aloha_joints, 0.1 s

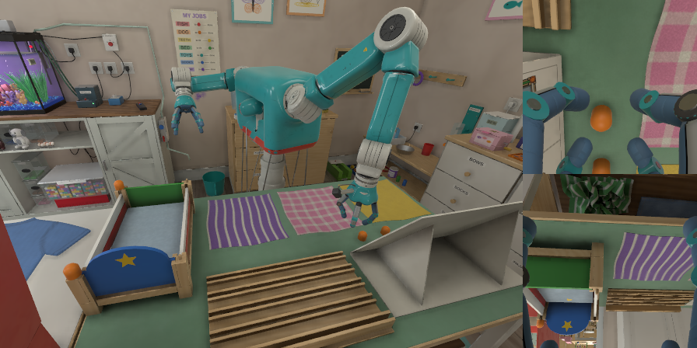R joints 75 39 -52 115 -96 74 140, 396 7 226, 7 55 -83, -62 67 40, 126, tips 0 -73 123, 72 0 123, 0 72 123, -72 0 123. L joints 37 146 -112 132 -66 21 -85, 25 574 81, 1 0 -100, 61 -79 1, 44, tips 0 29 123, 29 0 123, 0 -29 124, -29 0 123. Torso joints 393. Base. Camera 526 954 546, -38 -78 -50, -91 42 3
[0.645, 2.541, -1.956, 2.297, -1.156, 0.363, -1.485, 0.35, 0.000, 0.029, 0.123, 0.029, 0.000, 0.123, 0.000, -0.029, 0.124, -0.029, 0.000, 0.123, 1.305, 0.673, -0.911, 2.002, -1.669, 1.288, 2.450, 1.00, 0.000, -0.073, 0.123, 0.072, 0.000, 0.123, 0.000, 0.072, 0.123, -0.072, 0.000, 0.123, 0.393, 0.000, 0.000, 0.000]

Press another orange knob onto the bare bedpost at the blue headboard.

[0.673, 2.474, -2.095, 2.241, -1.135, 0.274, -1.626, 0.35, 0.000, 0.030, 0.123, 0.030, 0.000, 0.122, 0.000, -0.029, 0.124, -0.029, 0.000, 0.123, 1.306, 0.672, -0.911, 2.002, -1.669, 1.288, 2.450, 1.00, 0.000, -0.073, 0.123, 0.072, 0.000, 0.123, 0.000, 0.072, 0.123, -0.072, 0.000, 0.123, 0.393, 0.000, 0.000, 0.000]
